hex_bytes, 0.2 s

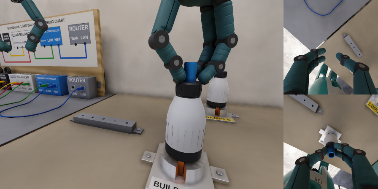R 65 13 176, 1 100 0, 96 -1 27, 14, tips 0 -14 144, 12 15 146, -12 17 145. L -264 -39 281, 1 100 -1, 89 -1 45, 26, tips 0 22 145, 12 -21 147, -12 -21 147. Base. Head 6 14. Camera 1021, 0 25 97, 100 0 0

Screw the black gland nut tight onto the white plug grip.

80080080D801802766CE58006C087380090D84D80090084D800800800800800800CA9800800800800800800800800800800800800800800
